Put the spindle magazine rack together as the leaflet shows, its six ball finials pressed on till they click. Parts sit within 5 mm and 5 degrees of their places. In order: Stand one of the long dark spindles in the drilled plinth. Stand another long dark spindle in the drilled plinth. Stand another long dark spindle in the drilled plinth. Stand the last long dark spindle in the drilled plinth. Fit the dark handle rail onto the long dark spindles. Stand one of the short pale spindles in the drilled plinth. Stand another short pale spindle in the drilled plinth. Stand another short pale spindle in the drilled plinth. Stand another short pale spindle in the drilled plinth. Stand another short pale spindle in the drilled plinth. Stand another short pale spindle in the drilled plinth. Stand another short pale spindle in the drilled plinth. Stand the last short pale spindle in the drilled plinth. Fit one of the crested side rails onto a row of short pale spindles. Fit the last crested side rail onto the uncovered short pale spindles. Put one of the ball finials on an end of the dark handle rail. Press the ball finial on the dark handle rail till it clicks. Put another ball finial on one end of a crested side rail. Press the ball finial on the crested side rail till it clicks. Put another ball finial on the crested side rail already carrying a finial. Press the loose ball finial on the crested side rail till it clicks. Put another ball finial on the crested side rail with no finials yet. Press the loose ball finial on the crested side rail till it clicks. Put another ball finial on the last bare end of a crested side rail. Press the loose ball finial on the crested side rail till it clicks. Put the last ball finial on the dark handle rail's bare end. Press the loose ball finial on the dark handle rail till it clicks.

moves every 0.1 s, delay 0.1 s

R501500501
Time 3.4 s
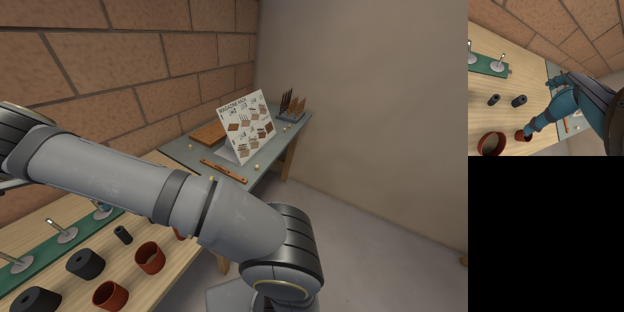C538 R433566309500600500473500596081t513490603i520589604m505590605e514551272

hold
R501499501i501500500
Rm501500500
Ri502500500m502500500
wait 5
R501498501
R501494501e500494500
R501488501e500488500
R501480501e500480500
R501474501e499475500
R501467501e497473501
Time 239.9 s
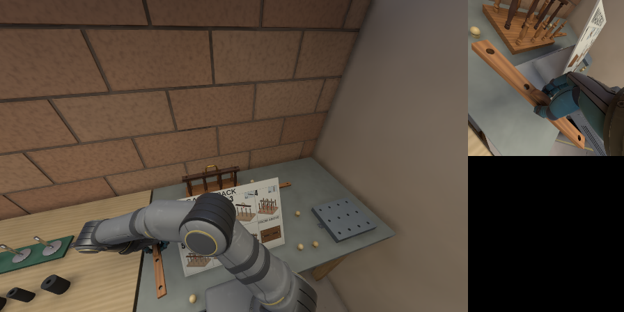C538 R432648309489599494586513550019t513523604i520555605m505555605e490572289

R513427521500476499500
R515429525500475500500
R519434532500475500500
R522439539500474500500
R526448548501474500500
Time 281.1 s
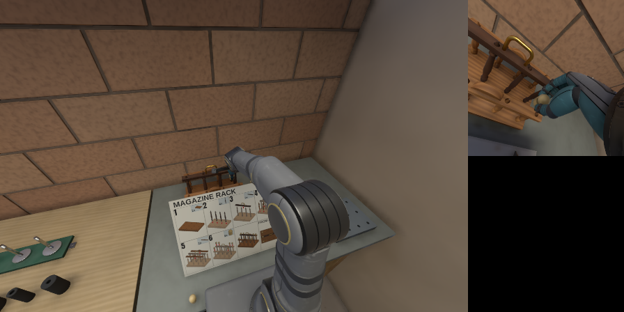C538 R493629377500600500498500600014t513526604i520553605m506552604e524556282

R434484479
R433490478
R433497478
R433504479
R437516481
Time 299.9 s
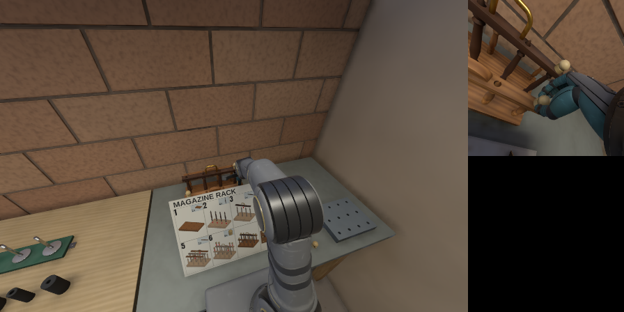C538 R506644380500600500498500600014t513525604i520551605m505552605e520558287

hold
R500502500500500500500
hold
hold
hold
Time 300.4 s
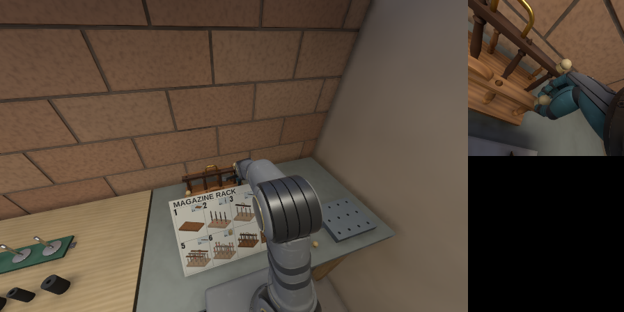C538 R506645380500600500498500600013t514525604i521551606m505552604e519558287

R500500501
hold
hold
hold
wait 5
Rt500504499i499498499m500498499
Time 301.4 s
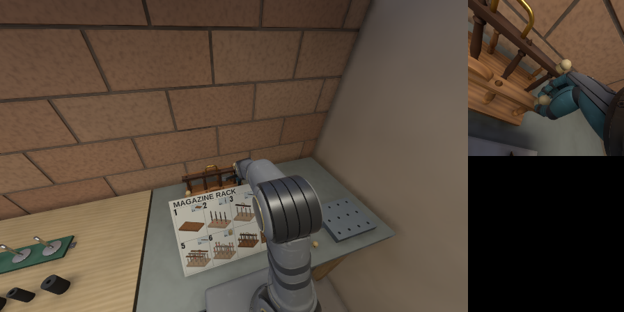C538 R506644380500600500498500600013t514525604i521551606m505552604e519558287

Rt500499500i500499500m500499500
Ri500501500m500501500
Rt500499500i500502500m500502500
Rt500498500i500503500m500503500
Rt500497500i500504500m500503500
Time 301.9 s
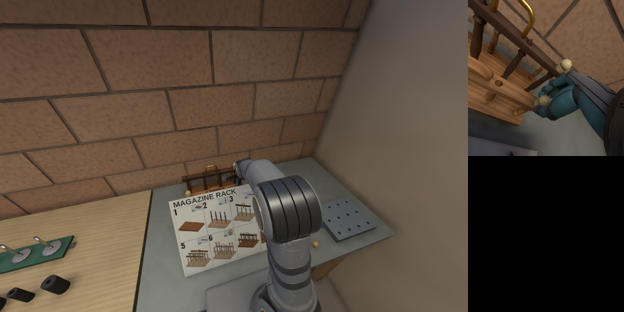C538 R506645380500600500498500600017t514523604i521552606m505553605e519558287

R501499501t500494500i500508500m500506500
Rt500496501
hold
Rt499499500m501502501
R500497500
R501491500
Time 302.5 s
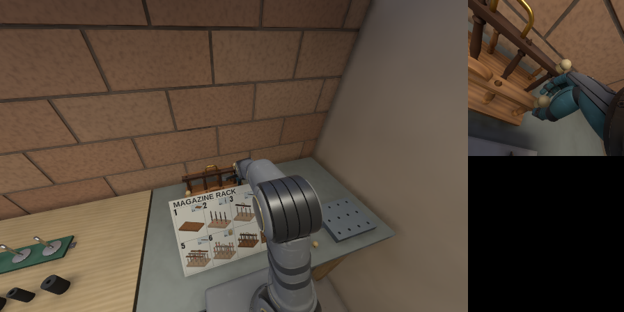C538 R506644380500600500498500600030t513518605i521561606m505560605e520558287

R501485500t500506500i499494500m500495500
R501479500t500505500
R501479500t500505500i500494500m500494500
Rt500504500i500496500m500496500
Rt500506499i500496499m500497499
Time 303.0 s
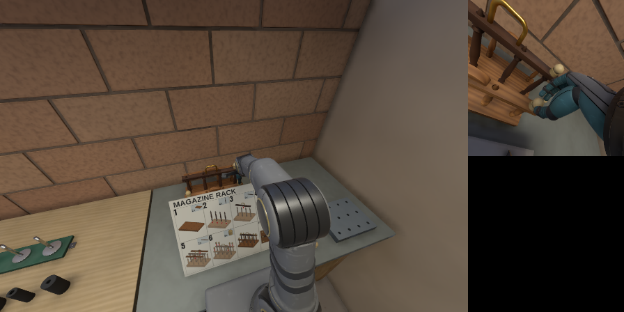C538 R506638380500600500498500600019t513523604i520554606m506555605e522557284

Rt500501500i500499500m500498500
Rt500503500i500495500m500495500
Rt500503500
Ri500495500m500495500
Rt500504500
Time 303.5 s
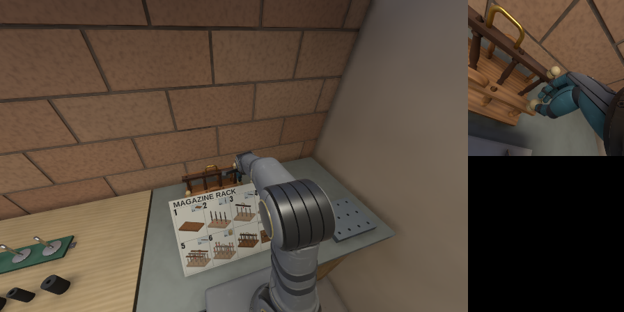C538 R506637380500600500498500600010t513527604i520549606m506550605e522557284

Rm500499500
Rt500507498i499495498m500496498
Rt500501500i500499500m500499500
Rt500504499i499498499m500497499
R501502501t501511496i499495498m499495498
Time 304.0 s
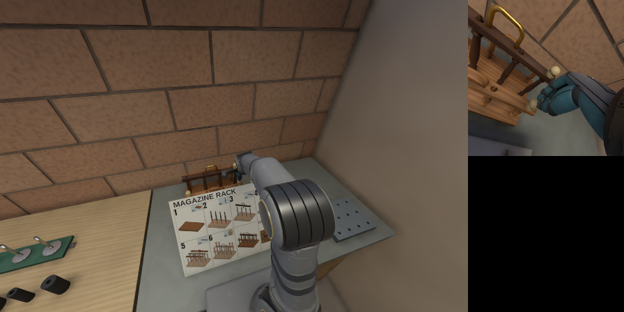C538 R506637380500600500498500600000t513533604i520545605m506545605e522557284

R501507501t500499501i500502500m500501500
R500513501m500503501
R500516500
R500516499t500497501
Rt500496501m500503502
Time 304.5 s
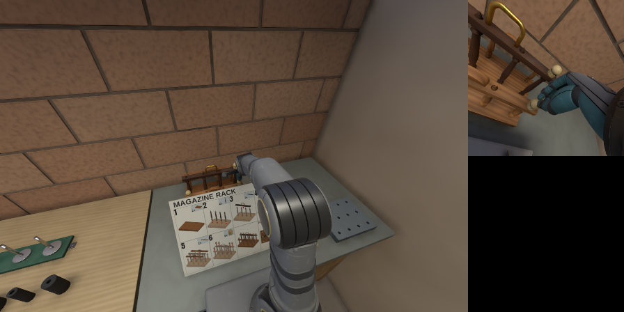C538 R506639381500600501498499600000t513535604i520547605m505545604e521557285

R500515500
Rt500494502
Rt500501500i500499499m500500501
Rt501508497i499495498m500497499
R500513500t501511496i499494498m500496498
R500503500t501504499i499500500m500501500
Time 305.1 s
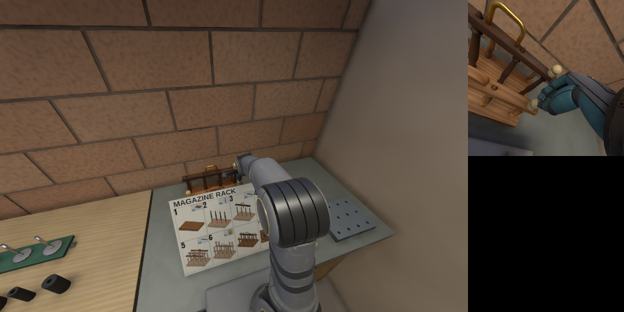C537 R507635383499600501497499600000t513535603i519546604m505545604e522554288

R503491500t500491501i501510501m500510501
R516480503t500481502i501516501m500517502
R532470506t500480502i501516501m500517502
R550469508i500509500m500509500
R562474510
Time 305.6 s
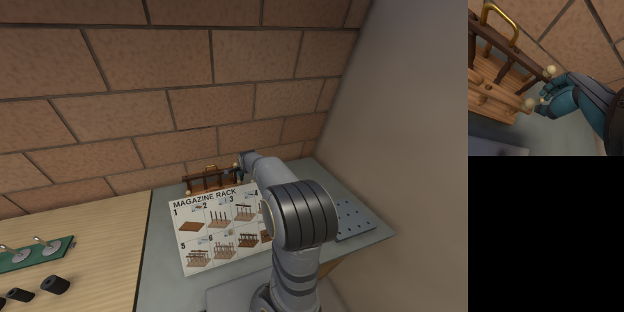C538 R512633381500600500498500600029t513519605i520561605m505561605e525556283

R569480509m500501500
R573485506500499500500
R573489498500496500500
R573493489500494500500
R569498477500491500500
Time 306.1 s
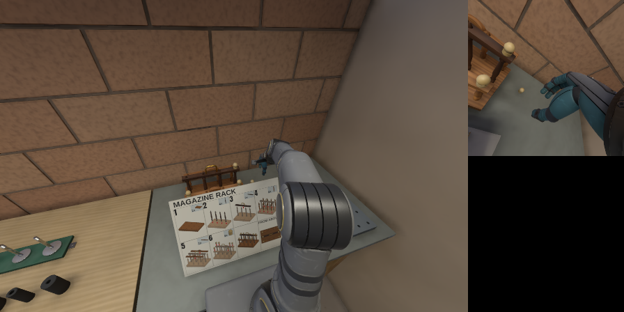C538 R536626383500600500497500600035t513516605i520563605m505563605e528556284

R565503467501490500500
R558508457501488499500
R553513450500487499500
R547518446500487499500
R543524444500487500500
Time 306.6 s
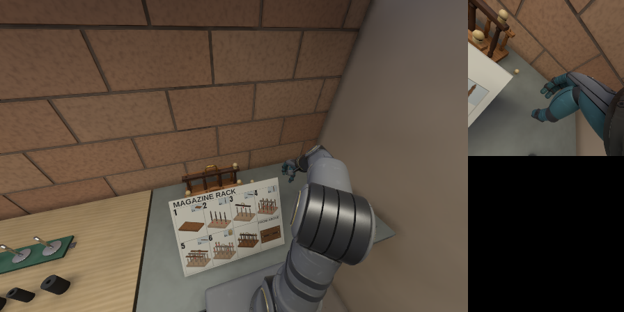C538 R561628370500600500483500599035t513516605i520563605m505563605e533556280

R538529444500486500500
R534534444499486500500
R529538444499486500500
R526541445499487500500
R523544446500487500500
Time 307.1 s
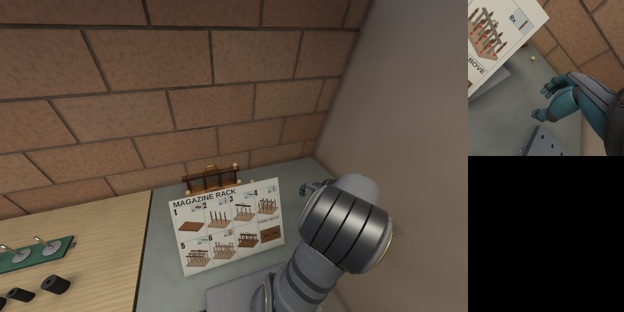C538 R576639348500600500466500594035t513516605i520563605m505563605e536556279

R522547448500488500500
R519551453500489499500
R516554460500491499500e526520540
R511550473500493499500
R506542485
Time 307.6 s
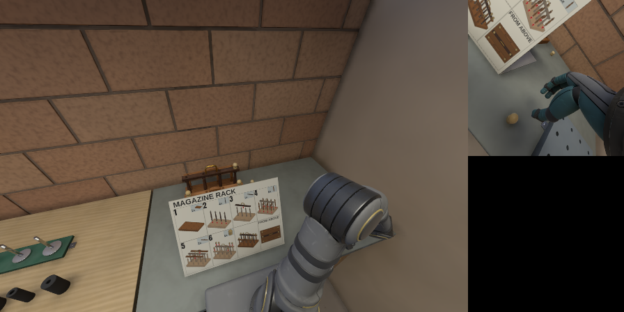C538 R584658328499600501451499587035t513516605i520563605m505563605e543560290

R502527495
R500514499499499500500
hold
hold
hold
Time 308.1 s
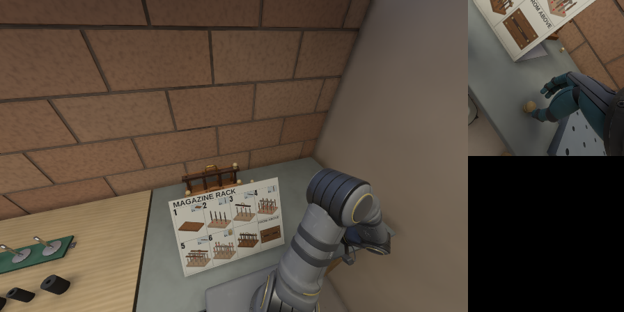C538 R586669324500600500448500585035t513516605i520563605m505563605e549565298

R500510499
R500520498
R500528498
R500529499t500505500i500498500m500497500
R500523500t500504499i500499500m500499500
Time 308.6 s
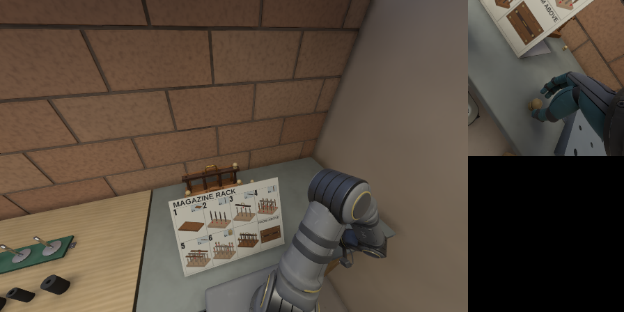C538 R586675324500600500448500585035t513516605i520563605m505563605e551568301

R500516501t500508498i500497499m500497499
Rt500502500i500496500m500497500
Rt500503500i500499500m500498500
Rt501506499i500498500m500497499
Rt500502500i500497500m500496500
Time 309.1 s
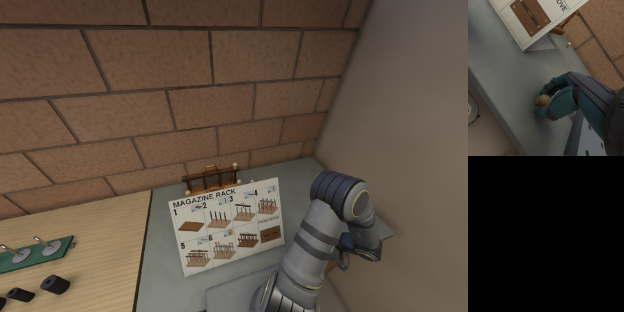C538 R586680324500600500448500585024t513522604i520559605m505559605e555571304

Rt500503500i500492500m500496500
Ri500497501m500497501
Ri500496500m500496500
Rt500498500i500501500m500495500
Rt500501500i500498500m500499500
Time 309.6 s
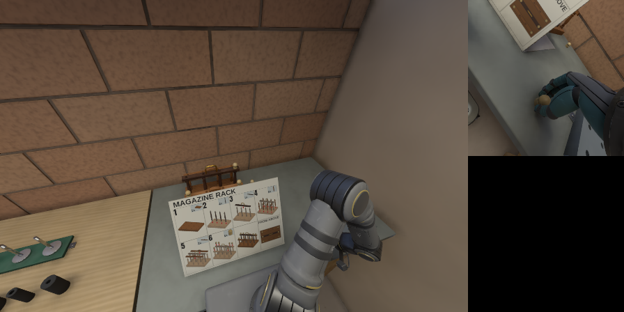C538 R586680324500600500448500585016t513525604i520554606m505554605e555571304

Rt500506499i499496499m500499499
Rt500508498
Rt500505499i500497499
Rm500498499
Rt501505499i500496499
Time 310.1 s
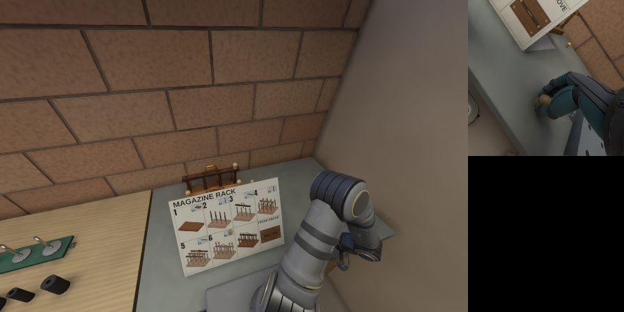C538 R586680324500600500448500585015t513526604i520553605m505554605e555571304

Rm500497499
hold
hold
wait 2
R499500500
hold
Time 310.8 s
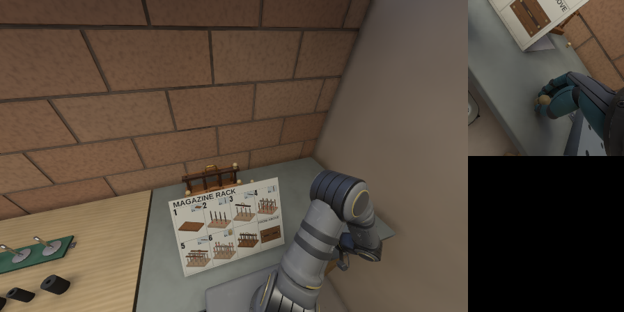C538 R586680324500600500448500585014t513526604i521552605m505553605e555571304

hold
R500501500
hold
hold
hold
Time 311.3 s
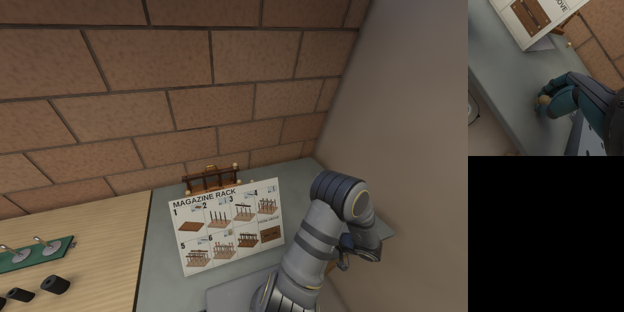C538 R586680324500600500448500585014t513526604i521552605m505553605e555571304

R499488500
R499475501t501507498
R494458504t501506498
R488447507
R478440512i499497499
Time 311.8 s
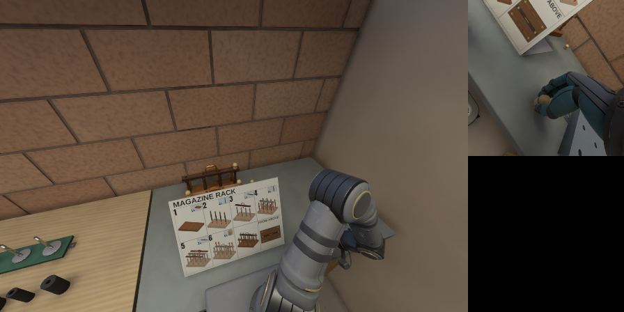C538 R585672324500600500448500585014t513526604i521552605m505553605e549565298

R471438516
R464438519t501507498i499496499m500497499
R461440522t501508498
R458442523
R457443524m500496499
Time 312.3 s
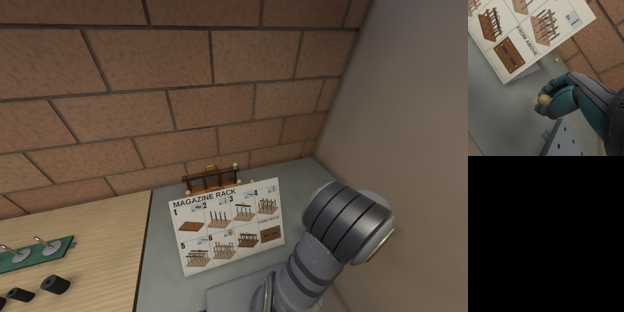C538 R573648331500600500448500585013t513527604i520552605m505553605e536555272

R455445525
R454446525
R452448526
R451450527
R448454528
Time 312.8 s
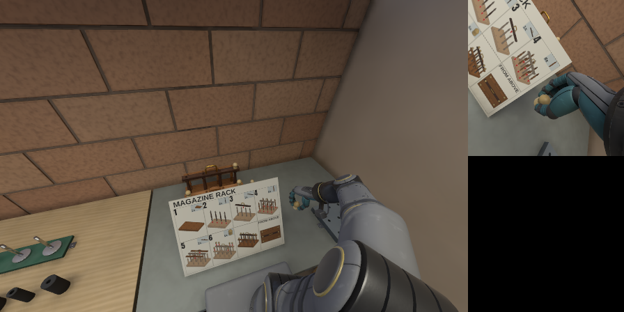C538 R557629339500600500448500585013t514527604i520552605m505553605e533556258

R446457528
R442461529
R440466530
R437473531
R435480531
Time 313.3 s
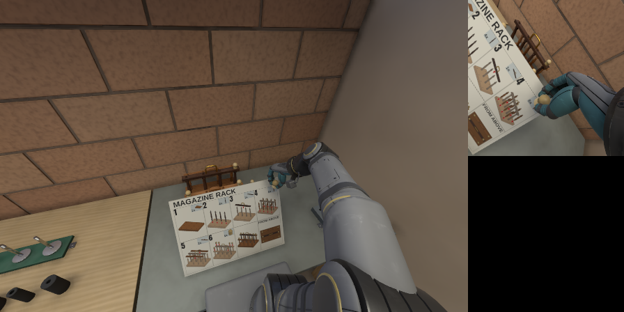C538 R533611351500600499448501585013t514527604i520552605m505553605e531556256

R433488531
R432494531
R432500532
R432504532
R432508532
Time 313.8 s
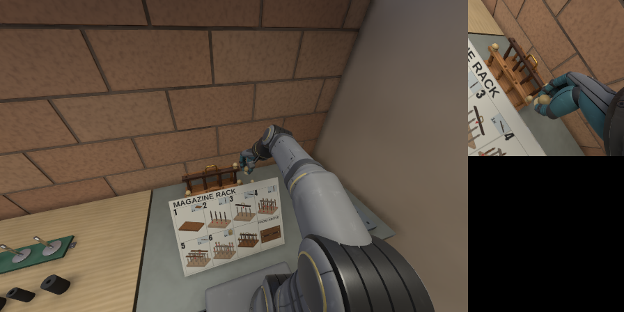C538 R507607364500600499448501585013t514527604i520552605m505553605e529555267

R433510532
R433513532
R434515533t499508498
R435518533
R435520533
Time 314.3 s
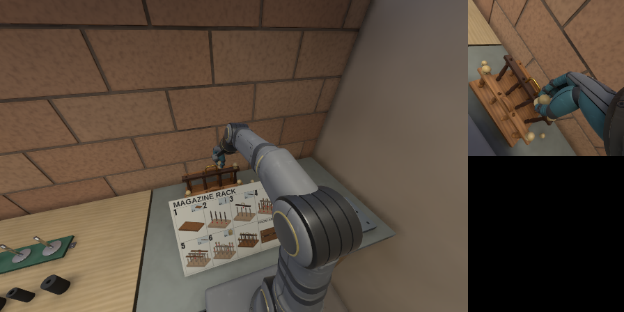C538 R480611376500600499448501585013t513527604i520552605m505553605e524557285

R436521532
R436523532
R438526531
R439529531
R444535529
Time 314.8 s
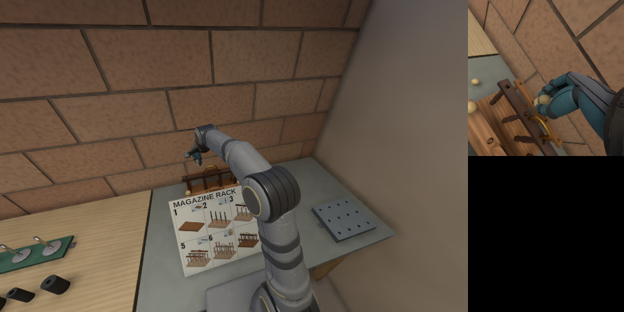C538 R457619387500600499448501585013t512527604i520552605m505553605e515565301

R450540526
R465542519
R480539512
R493529506
R499519502
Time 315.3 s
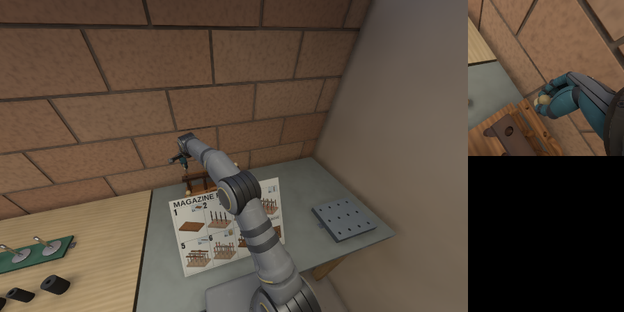C538 R439633396500600499448500585013t512527604i520552605m505553605e502580313

Rt501508498
R502505500
hold
hold
hold
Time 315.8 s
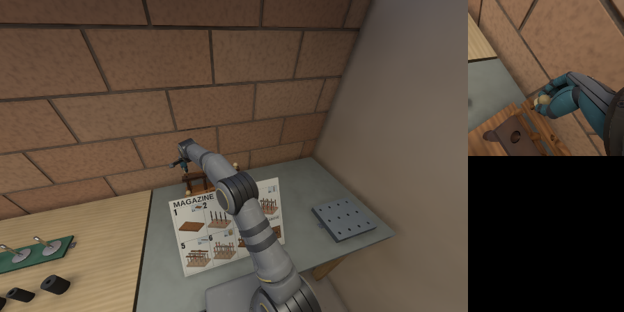C538 R439638397500600500448500585013t513527604i520552605m505553605e502581314

hold
hold
hold
R502499500
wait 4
R501506500
R501513501
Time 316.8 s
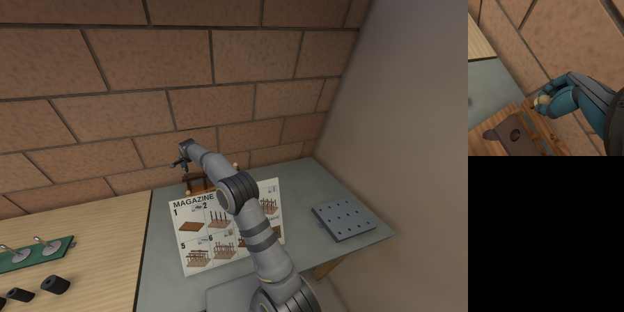C538 R439638397500600500448500585013t513527604i520552605m505553605e502581313

R501519501
R501519501
R501513500
hold
hold
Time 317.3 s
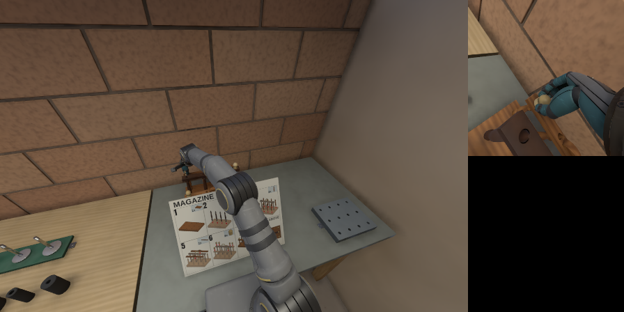C538 R439644397499600500448500585013t513527604i520552605m505553605e501582314

hold
hold
R501500501t502508498m500496498
hold
hold
R501500500
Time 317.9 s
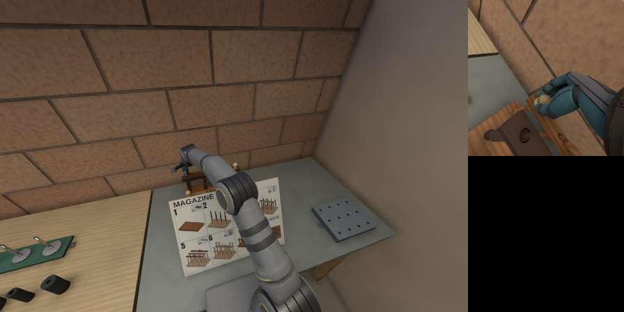C538 R439644397499600500448500585013t514527604i520552605m505553605e501582314

hold
hold
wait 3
Rt500504499i499498499m500498499
Rt500499500i500499500m500499500
Ri500501500m500501500
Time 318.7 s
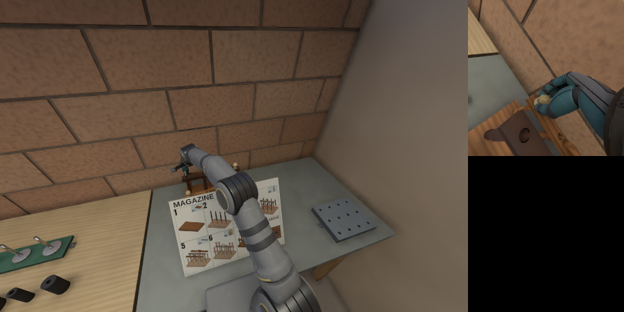C538 R439644397500600500448500585013t514527604i520552605m505553605e501582314

Rt500499500i500502500m500502500
Rt500498500i500503500m500503500
Rt500497500i500503500m500503500
R500499501t500494500i500507500m500506500
Rt499495500
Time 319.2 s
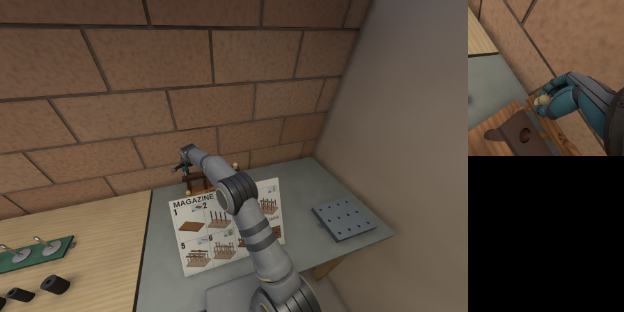C538 R439644397500600500448500585019t514524604i521555605m505556605e501582314

Ri500504500
R501499500
R502497500
R502492501t500499500
R502485502t500505500i499495500m500496500
